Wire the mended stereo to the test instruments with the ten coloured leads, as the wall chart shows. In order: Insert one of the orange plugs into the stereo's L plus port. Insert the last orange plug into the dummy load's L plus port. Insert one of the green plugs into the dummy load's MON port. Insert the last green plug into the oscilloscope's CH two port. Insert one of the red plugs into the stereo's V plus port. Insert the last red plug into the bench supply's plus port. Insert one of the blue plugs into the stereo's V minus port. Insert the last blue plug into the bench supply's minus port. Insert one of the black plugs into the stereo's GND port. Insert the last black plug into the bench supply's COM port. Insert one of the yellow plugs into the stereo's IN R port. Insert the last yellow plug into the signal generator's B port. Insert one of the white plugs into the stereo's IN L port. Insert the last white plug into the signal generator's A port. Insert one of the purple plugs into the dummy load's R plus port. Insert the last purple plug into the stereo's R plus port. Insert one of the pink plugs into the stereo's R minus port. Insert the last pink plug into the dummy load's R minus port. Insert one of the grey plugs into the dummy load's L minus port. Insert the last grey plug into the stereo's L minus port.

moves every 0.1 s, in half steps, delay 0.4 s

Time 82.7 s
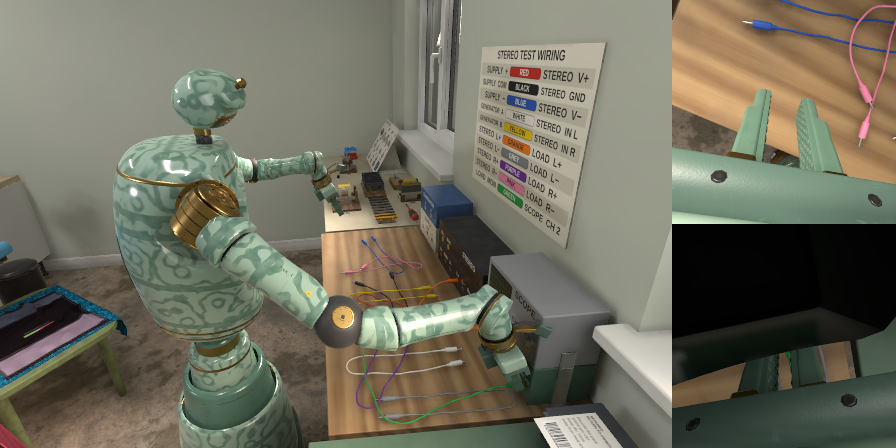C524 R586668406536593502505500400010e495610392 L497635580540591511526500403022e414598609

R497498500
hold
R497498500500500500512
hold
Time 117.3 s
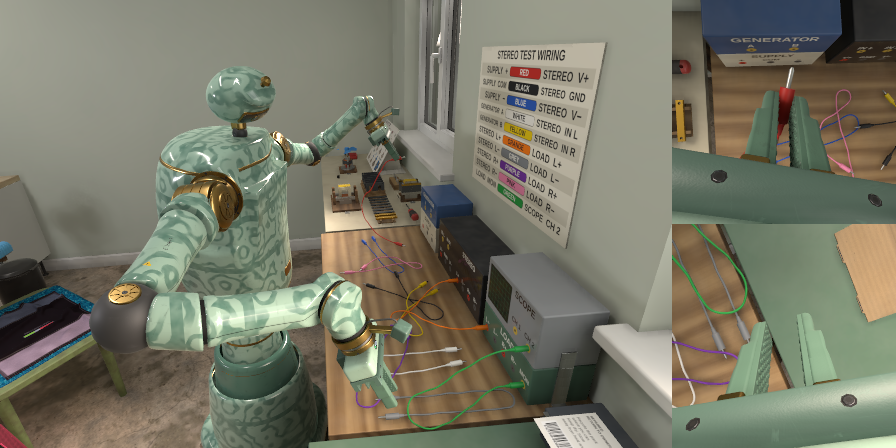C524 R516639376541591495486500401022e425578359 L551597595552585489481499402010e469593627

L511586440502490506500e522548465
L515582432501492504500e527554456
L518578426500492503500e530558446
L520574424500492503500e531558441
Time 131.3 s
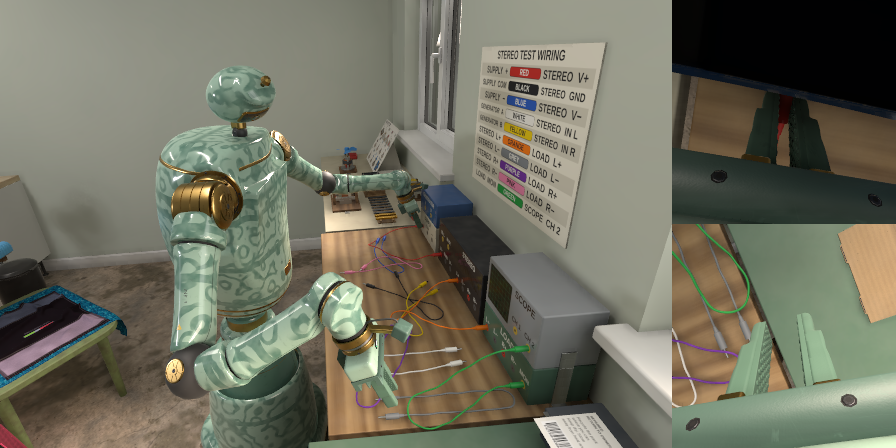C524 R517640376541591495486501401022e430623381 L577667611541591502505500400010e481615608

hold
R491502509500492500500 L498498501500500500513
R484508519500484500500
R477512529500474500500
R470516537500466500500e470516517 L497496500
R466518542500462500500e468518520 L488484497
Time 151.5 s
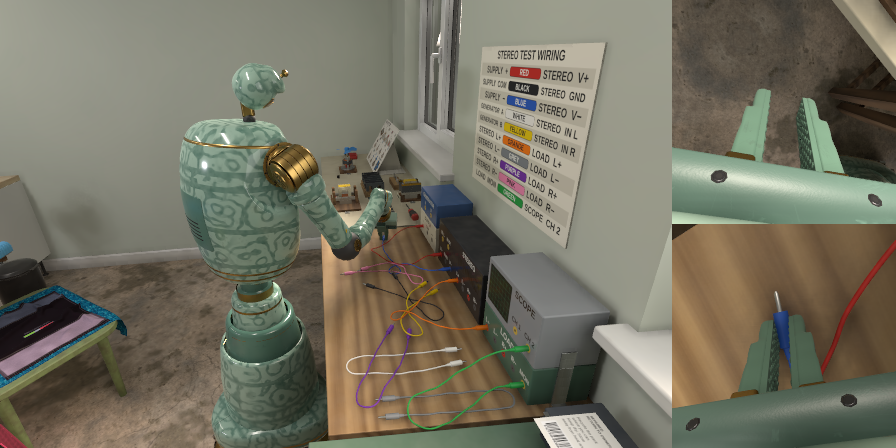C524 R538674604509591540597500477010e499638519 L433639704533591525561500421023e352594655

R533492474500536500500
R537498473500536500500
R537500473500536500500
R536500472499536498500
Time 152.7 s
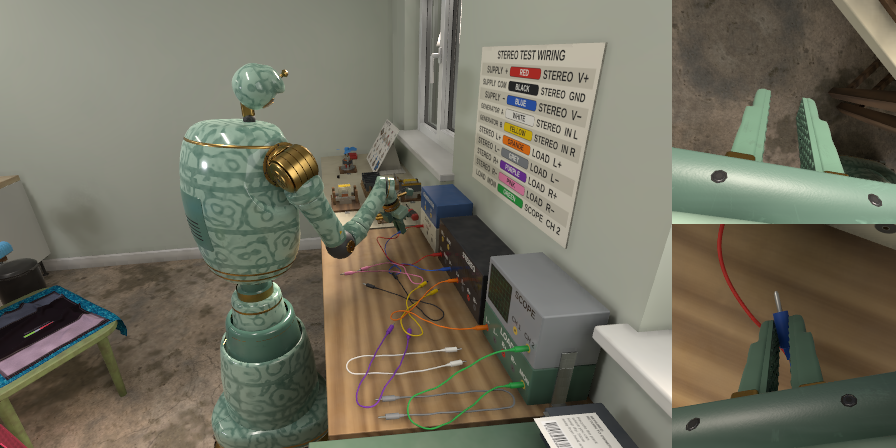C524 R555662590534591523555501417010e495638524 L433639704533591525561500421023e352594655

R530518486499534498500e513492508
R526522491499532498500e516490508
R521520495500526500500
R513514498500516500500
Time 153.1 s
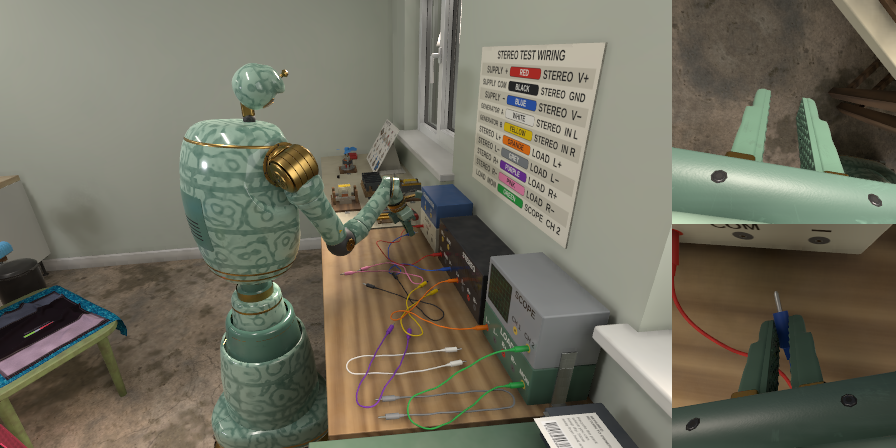C524 R563663584538591513531500405010e495637526 L433639704533591525561500421023e352594655

R504508499502508499500
hold
R500498500500500500500
hold
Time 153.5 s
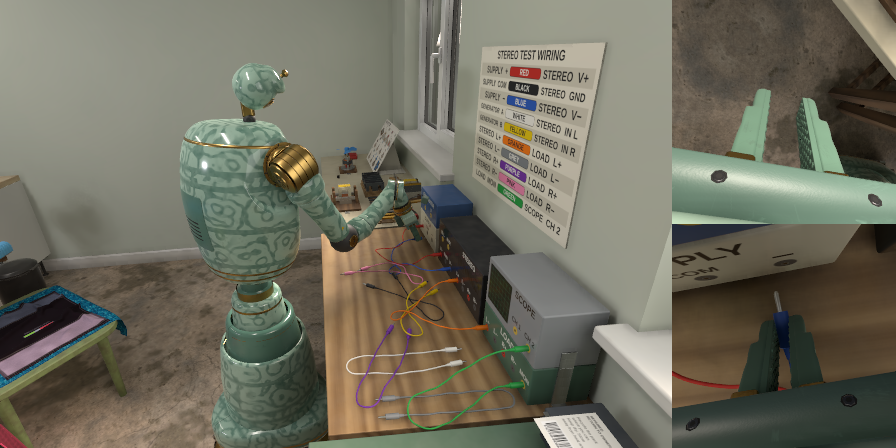C524 R569667582540591502506500400010e498634529 L433639704533591525561500421023e352594655

hold
R506498491
R514498485
R516498488
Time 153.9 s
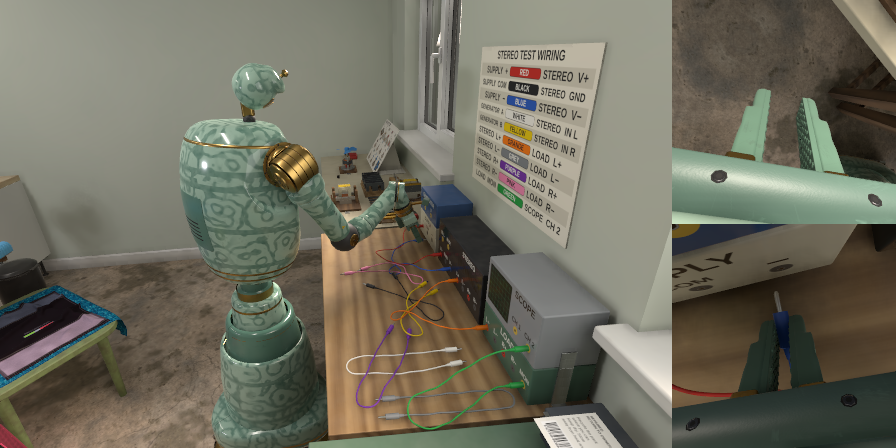C524 R569668582541591502504500400010e498634529 L433639704533591525561500421023e352594655

R519498496
R522498499
R526500499
R530500501
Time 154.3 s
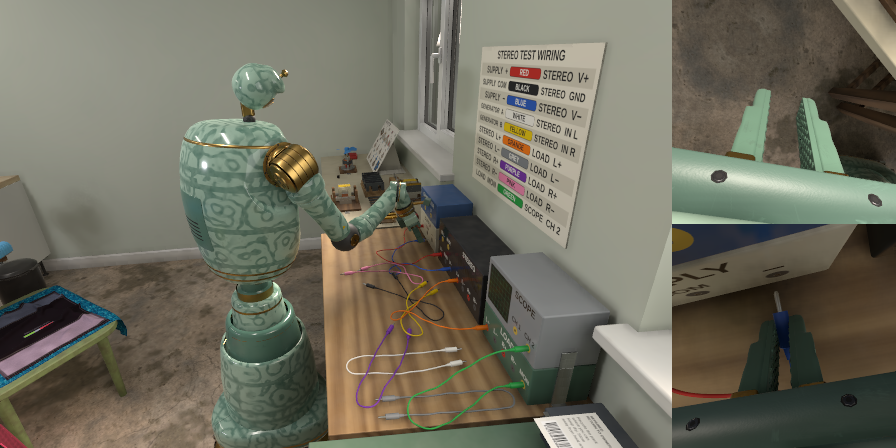C524 R570668580541591502504500400010e499634528 L433639704533591525561500421023e352594655

R534498500
R526498499
hold
hold
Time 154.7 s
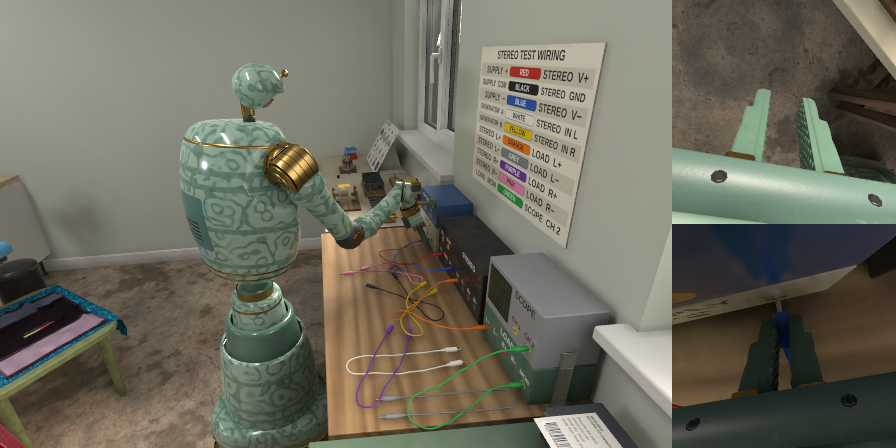C524 R575668580540591502504500400010e503633529 L433639704533591525561500421023e352594655

R507500500
R499498498501502494500
R496498498
hold
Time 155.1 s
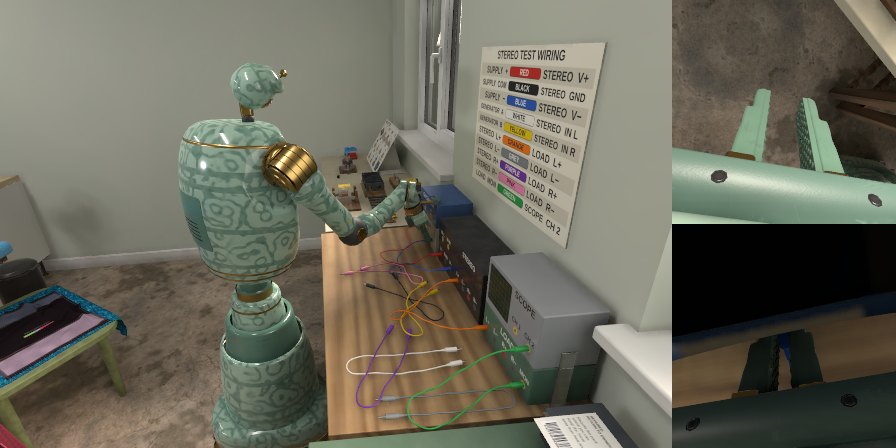C524 R577668580538592502505500400010e505631530 L432639704533591525561500421023e352594655

hold
hold
R499498498500500500500
hold
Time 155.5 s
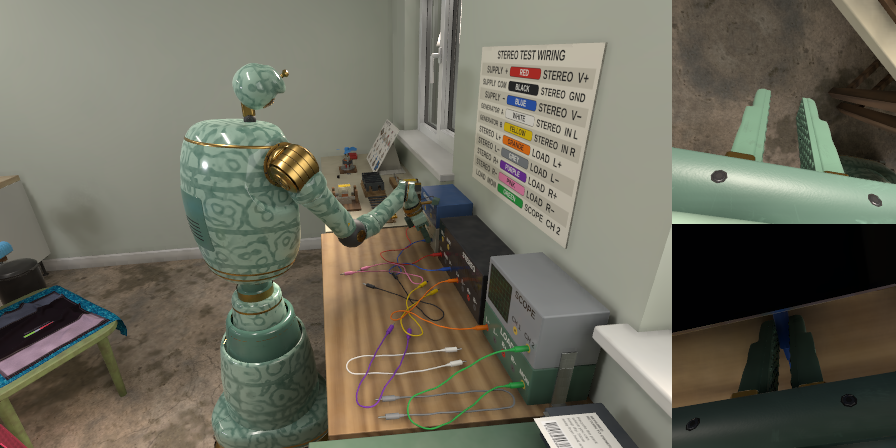C524 R577668580540591502504500400010e504632529 L433639704533591525561500421023e352594655

hold
hold
R499498498
hold
hold
hold
R499498498500500500513
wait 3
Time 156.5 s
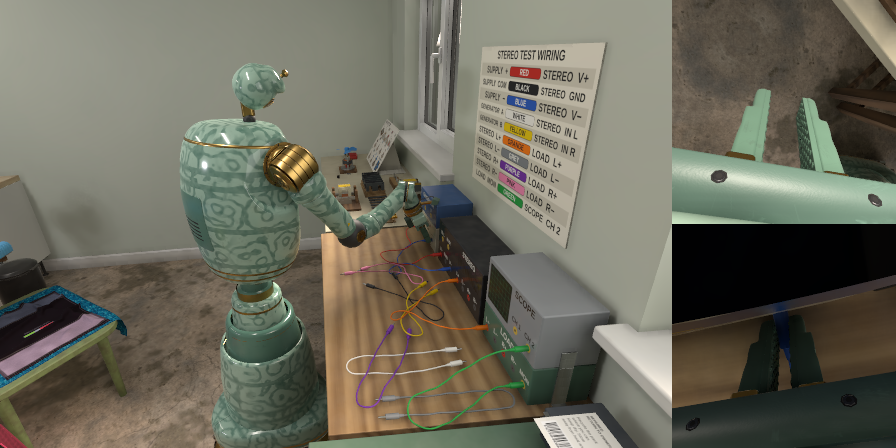C524 R577668580541591502504500400010e504632529 L433639704533591525561500421023e352594655

hold
R496494501500496500500
R488484501500488500500
R480476500500478500500
R474470501500470500500
R471474501500466500500
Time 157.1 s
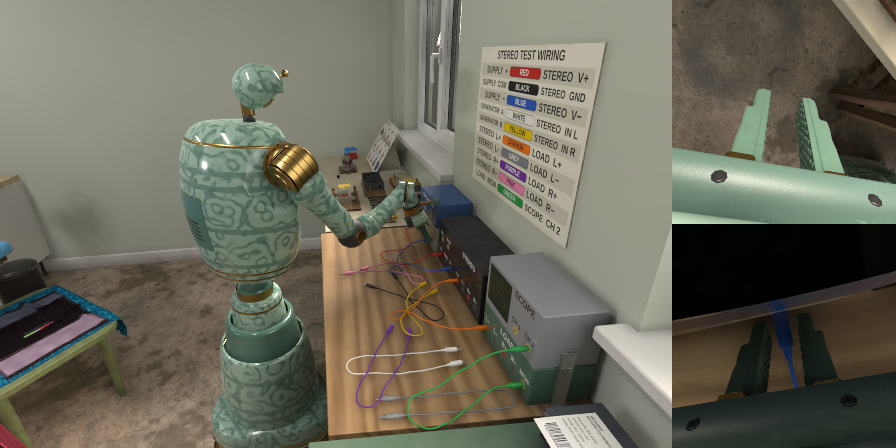C524 R577668580541591502505500400023e504632529 L433639704533591525561500421023e352594655

R470484499500464500500
R472492498500462500500
R472496498500462500500
R469496498500464500500
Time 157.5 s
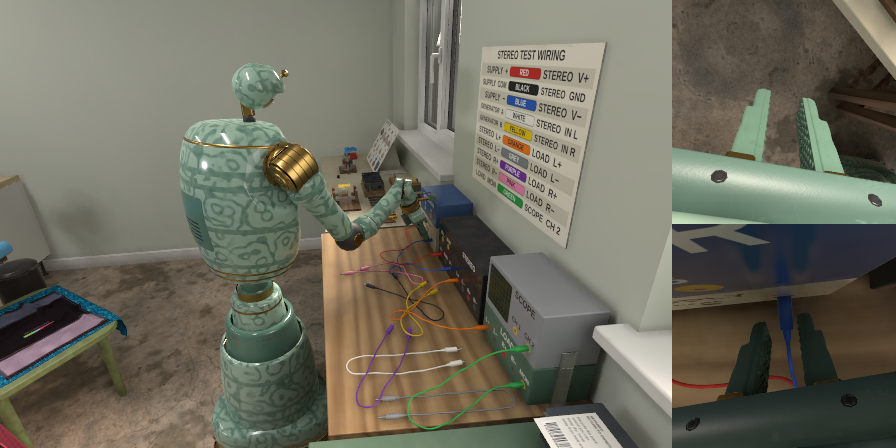C524 R573663580540591508519500402023e502634527 L433639704533591525561500421023e352594655

R469496498498464501500
R469496498498462501500e500508473
R469496498501462502500e503506470
R469498498501464502500
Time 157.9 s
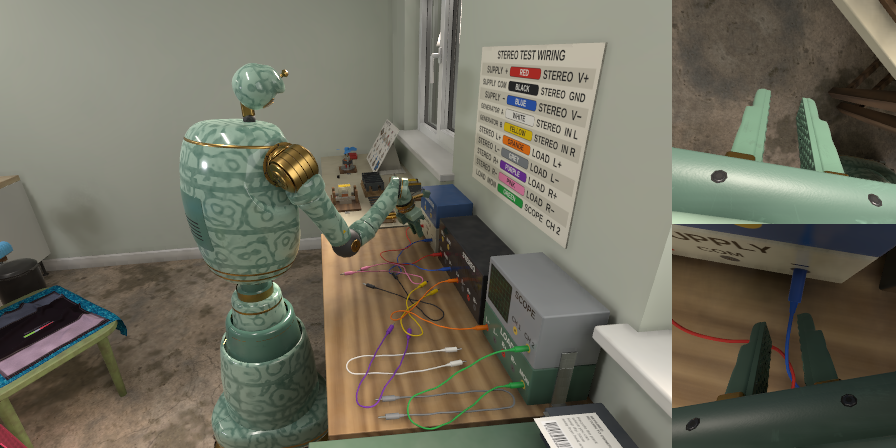C524 R567661580537591519546500411023e499637522 L433639704533591525561500421023e352594655

R469496498500464500500
R469496498500462500500
R468496496501462502500
R468496496501464502500
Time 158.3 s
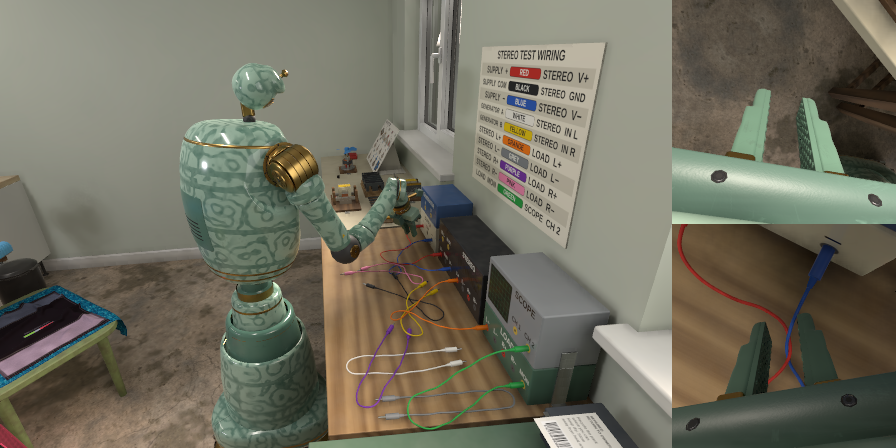C524 R560660580530591528568500427023e499639516 L433639704533591525561500421023e352594655

R468496496500464500500
R468496496500462500500
R468496496498462501500
R469496495498462501500
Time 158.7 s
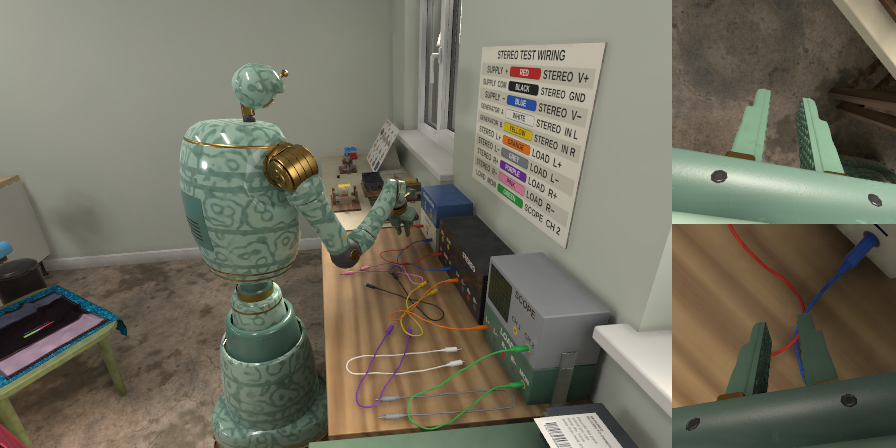C524 R553659579521591535586500449023e498640511 L433639704533591525561500421023e352594655

R469496495501464502500
R467496494501464502500
R467496494500462500500e503500490
R468496493500462500500
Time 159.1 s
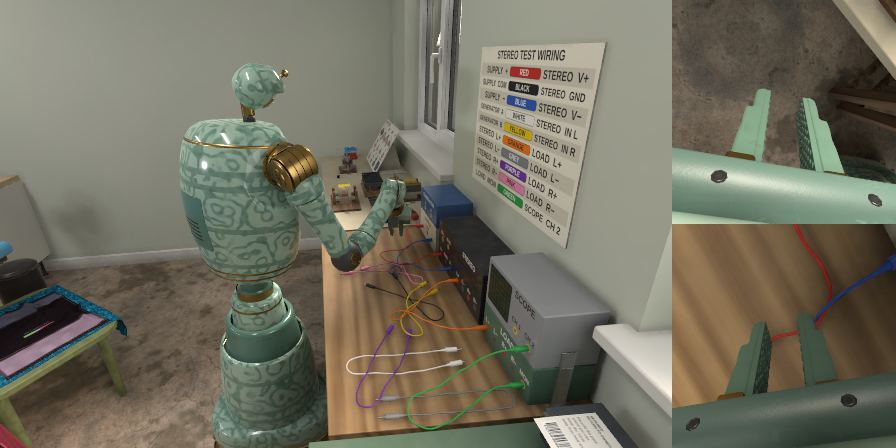C524 R546659579510591539597500475023e499640507 L433639704533591525561500421023e352594655

R467496494501464502500
R468496493500464500500
R468496493498462501500
R471496494498462501500e512494496
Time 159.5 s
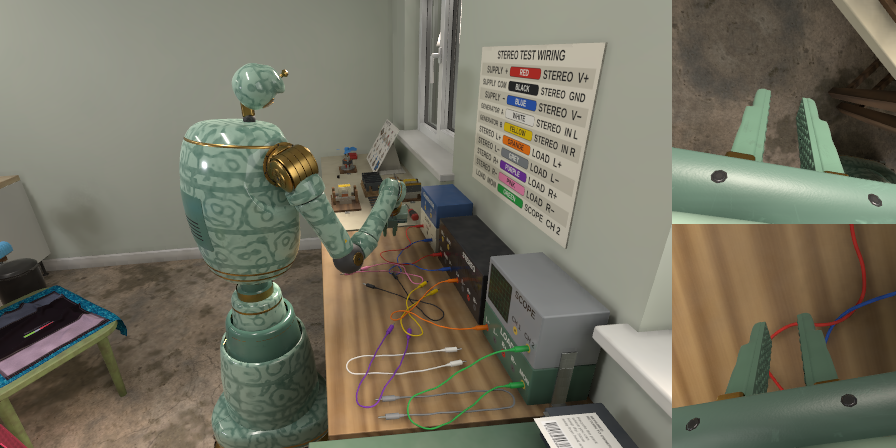C524 R540658578499591541600500503023e500640503 L433639704533591525561500421023e352594655

R475498493501464502500
R479498495501464502500
R487498495500464500500
R495498496500470500500
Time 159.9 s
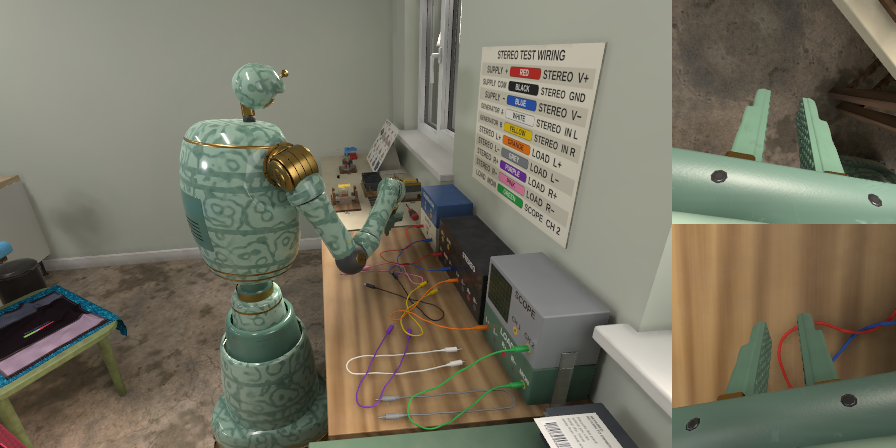C524 R532657576488591539595500531023e503639501 L433639704533591525561500421023e352594655

R499500498500478500500
R499500498500488500500
R499498498500496500500
hold
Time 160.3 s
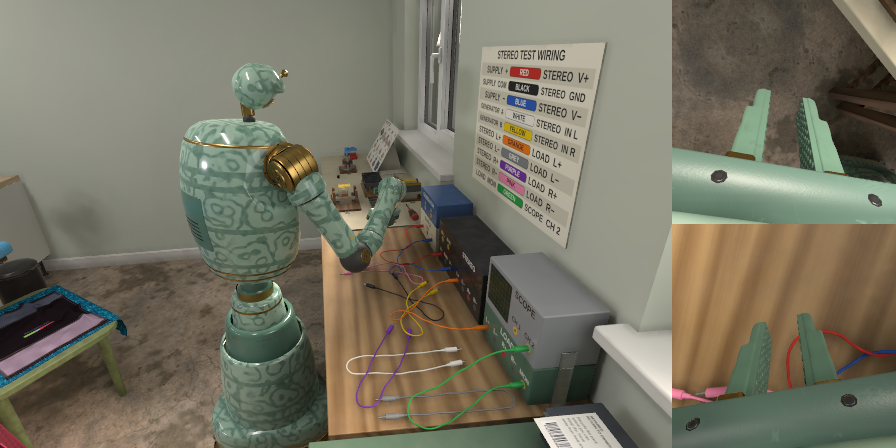C524 R528657575478591534583500555023e506637500 L433639704533591525561500421023e352594655

hold
hold
B500499495
B498497483
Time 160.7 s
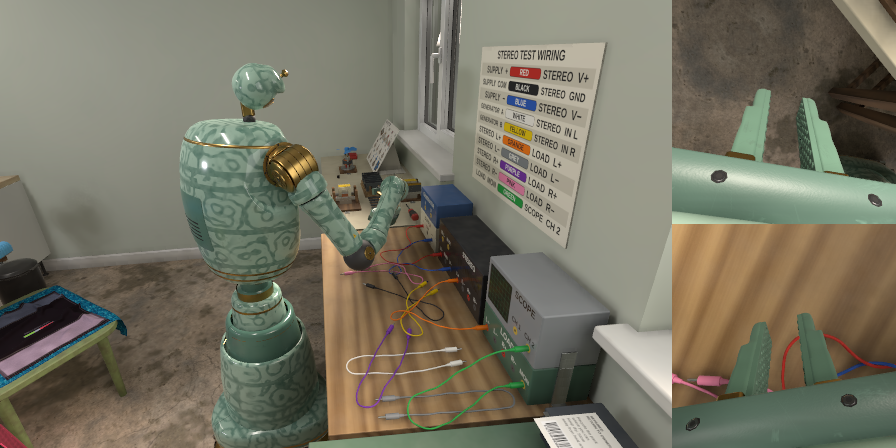C524 R528657575474591531577500564023e508636501 L433639704533591525561500421023e352594655

R502500499 B496493467
B495490452
B493488440
B492487433
B492487431
